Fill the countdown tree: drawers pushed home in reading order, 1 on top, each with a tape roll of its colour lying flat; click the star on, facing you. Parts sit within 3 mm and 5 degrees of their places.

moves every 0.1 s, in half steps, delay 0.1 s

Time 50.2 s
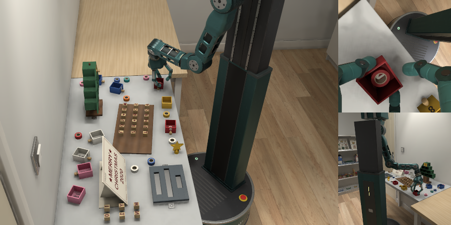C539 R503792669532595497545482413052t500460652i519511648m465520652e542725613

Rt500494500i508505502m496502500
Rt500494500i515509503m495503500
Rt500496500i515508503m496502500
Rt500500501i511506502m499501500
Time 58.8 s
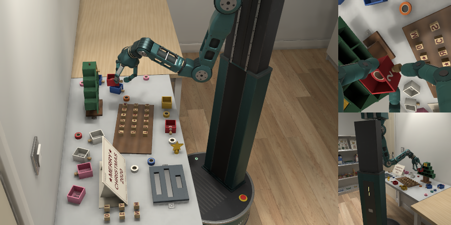C539 R452754616465594498555519418043t500465652i517510648m470517651e544727599

R472490485498488510500
R473494491
R482498497
hold
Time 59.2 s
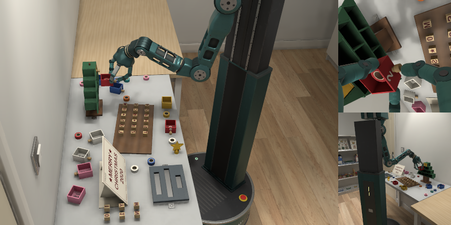C539 R446752613460591494560521423043t500465652i517510648m470517651e542727600

hold
hold
hold
R500500500
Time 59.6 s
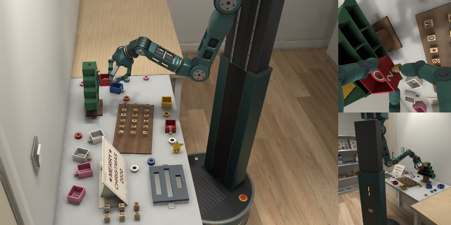C539 R446752613460591494560521423043t500465652i517510648m470517651e541727600

R496504501499496506500
R491510507495488515500
R491510507495486517500
R491504503496492512500
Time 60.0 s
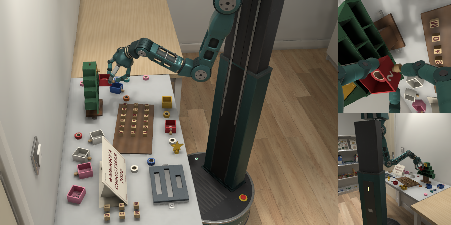C539 R445753614456589491562523425043t500465652i517510648m470517651e544727600

R494502501499498504500
R493506503
R490504500501504496500
R487494496502508488500
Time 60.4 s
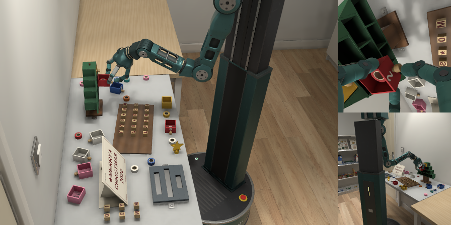C539 R443754614452587488563525426043t500465652i517510648m470517651e545727600

R484488489505512485500
R480486487505514483500
R478488488503512484500
R477492490502508490500
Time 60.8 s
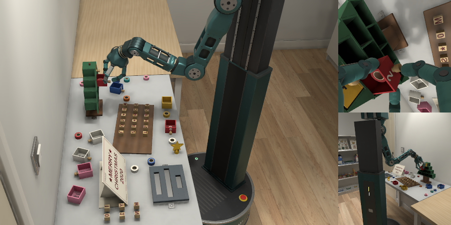C539 R440752613460591494559521422043t500465652i517510648m470517651e536725600

R483496495501504494500
hold
R500498500
hold
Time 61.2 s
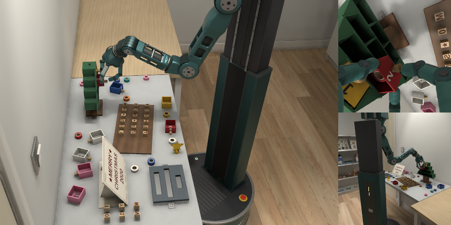C539 R437751612465594496557518420043t500465652i517510648m470517651e529723599

hold
Rt500505499m506496499
Rt500499500m501500500
Ri501501500m499500500
Rt500499499i502501500m499501499
Rt500499500i503502501m499501500
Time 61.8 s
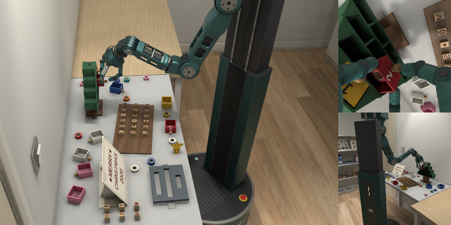C539 R437751611465593496557518420045t500463652i517510648m469518652e529723599

Rt500498500i503502500m498501500
Rt500493500i512507502m494503500
Rt500494500i515508503
Rt500497500i513508503m497502500
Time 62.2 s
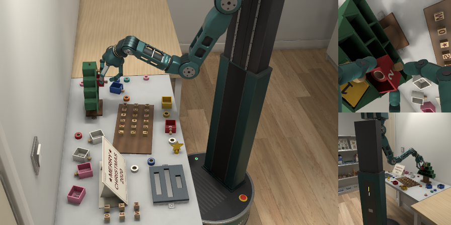C539 R437751611465593496557518420051t500461652i521512648m467519652e529723599

Rt500501501
R506502501500498500500i504502501
R520504503500496500500m500500501
R535512500502494500500
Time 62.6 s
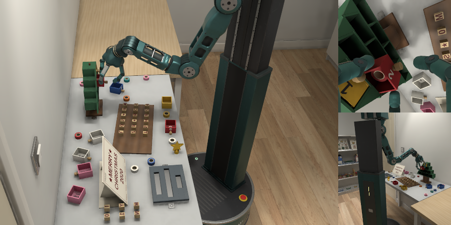C539 R437751612465593496558518421068t500457652i535520652m463522652e530723599

R548524492504490499500i501501500
R549528484506484499500
R540524476506482499500
R525518474504486499500
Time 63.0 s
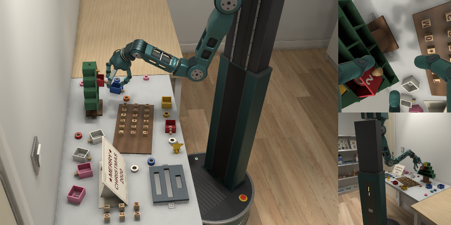C539 R446756610465594496564520426069t500458653i537521652m462522653e540726599

R506510475504490499500
R491502482502494498500
R477492490
R470490495
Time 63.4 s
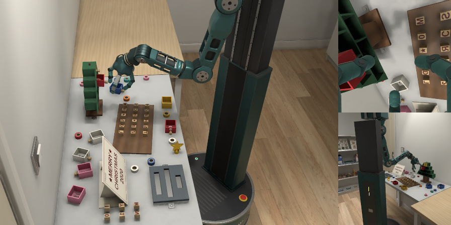C539 R448758605467594496570522432069t500458653i537521652m462522653e543727598

R466492494
R472498495
R480498497
R486498498
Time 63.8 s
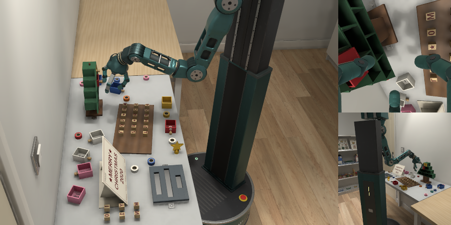C539 R442756604467594496570521432069t500458653i537521652m462522653e537725597

R492500499
R496500499
hold
Rt500499500
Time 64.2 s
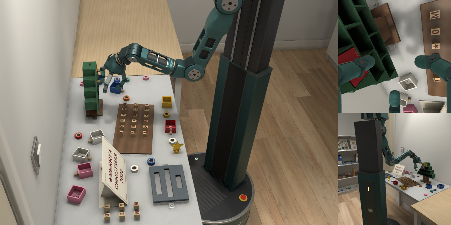C539 R440756604467594496570521432069t500458653i537521652m462522653e535725597

hold
hold
R516500503t500498500
R534502502t500503500i498499501m503498500
R546508481499500496500t500505500i496498500m505497500
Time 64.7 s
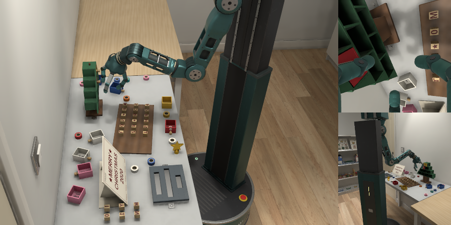C539 R441756604467594496570522432069t500457653i537521652m462522653e536725597

R548512455495502493500t500505500
R547520427494504489500t500505500i495497500m505497500
R544526406494504487500t500505500m505497500
R540528395492504487500i496498500
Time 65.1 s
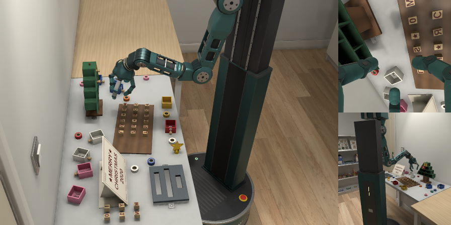C539 R453760592472596493570515430057t500464653i532519652m468518653e542727596

R538528393492504487500t500504499i496498499m505497499
R536528392492504487500t500501500i498499500m501500500
R536530390494504487500
R536530390494506489500
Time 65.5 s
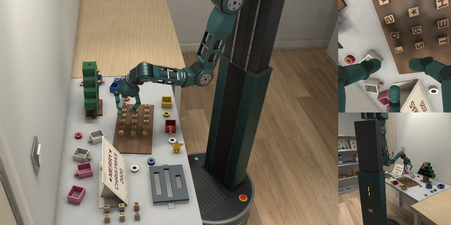C539 R461766569481598489568505427049t500468652i529517652m472516652e543726591

R534528390494506489500t500499500
R532530392494506489500
R532530392493506491500
R532532392493504493500
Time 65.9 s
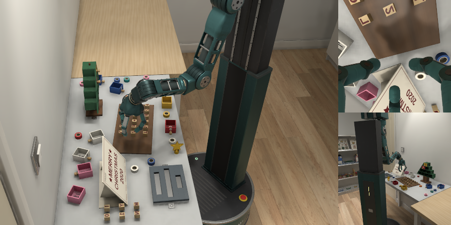C539 R469773545487598486565498424050t500467652i529517652m472516653e539724582

R532534394493504493500
R526534403495504495500
R518536418495502495500
R509534445494500497500
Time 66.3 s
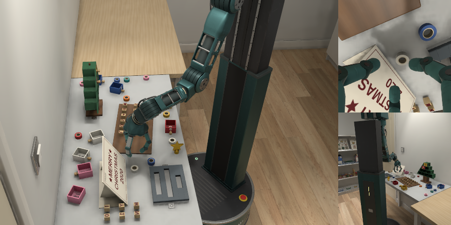C539 R475780523491598483562493422050t500466652i529517652m472516653e535720570

R501528468
R500524486
R499520494498500500500
R500514500
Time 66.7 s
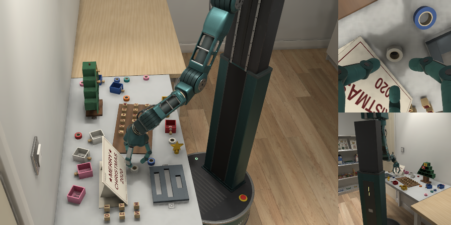C539 R476786517492598481562490422050t500466652i529517652m472516653e533717564

hold
R500500500
hold
R498502500
R498516498
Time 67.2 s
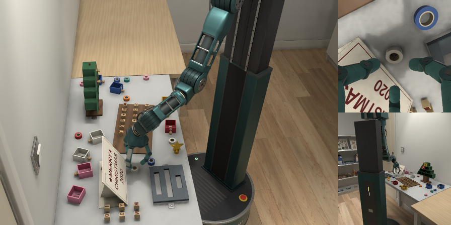C539 R476787517492598481562490422050t500466652i529517652m472516653e532716564

R497530495
R495538491
R495536491t500503500i498499500m503498500
R499528494t500505500i496498500m504498500
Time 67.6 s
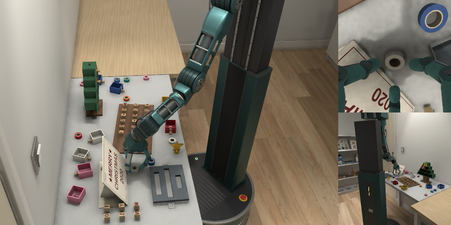C539 R475794516492598481562490422050t500466652i529517652m472516653e530714562

R499520496t500501500i499499500m501499500
R498510498t500504499i494497498m506497498
Rt500502500i498499500m501499500
Rt500503499i497498499m504498499
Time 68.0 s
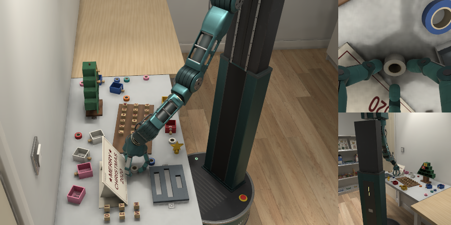C539 R474797515492598481562490422040t500471652i524514652m476514652e528712559

Rt500504499i495497499m505497498
Rt500506498i493496497m508496497
hold
Rt500505499i494497498m504498499
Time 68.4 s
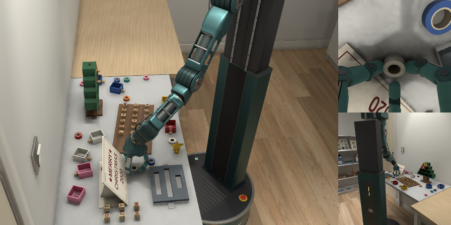C539 R474797515492598481562490422031t500474651i521512651m482510650e528712559

hold
Rt500505499
Rt500506498i494496498m502499500
R500498500
R500490502
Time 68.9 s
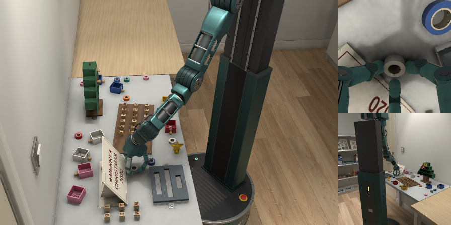C539 R474797515492598481562490422028t500475652i521512651m485508649e528712559

R502480502
R506466501
R511448494500496500500
R516424474502482498500
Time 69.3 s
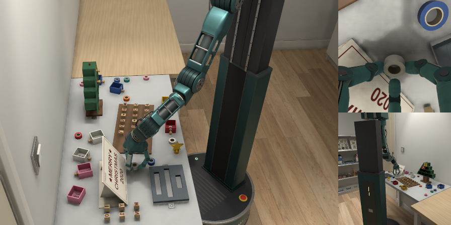C539 R475792515492598481562490422027t500475652i521512651m486508649e530714561

R518404452502468498500
R517398436500460500500
R514398429500452500500
R509398424500448498500
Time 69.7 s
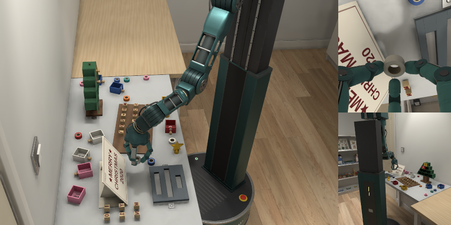C539 R479772504497598480579490439027t500475652i521512651m486508649e533714560

R507400422500448498500
R507402424498448500500
R509404424498448500500
R507414434498454500500
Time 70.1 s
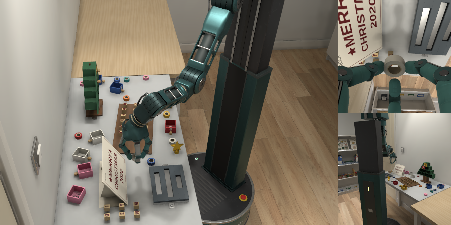C539 R481750488505598480596490474027t500475652i521512651m486508649e530707550

R507432448498462500500
R505462472500478500500
R501486492
hold
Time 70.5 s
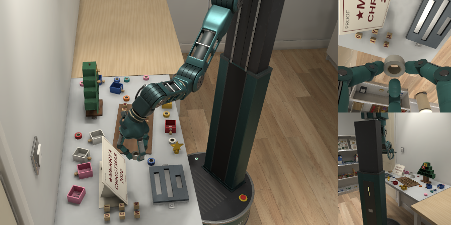C539 R482738479509598482599490497027t500475652i521512651m486508649e527699543

R500500502498500500500
hold
hold
B501500499
